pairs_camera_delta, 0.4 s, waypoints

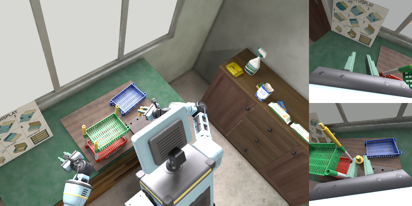R -87 43 1696, -77 -12 63, 53 -67 52, 18. L -514 301 1487, -76 -16 63, 57 -64 51, 30. Base. Camera 2545, 16 -51 -84

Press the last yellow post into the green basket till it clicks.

R: position x=-39 y=+26 z=-90 rotation rx=+1.1 ry=-3.3 rz=-5.6 grip=-18 | L: position x=+0 y=+0 z=+0 | base forward=+0 left=+0 turn_left=+0.0
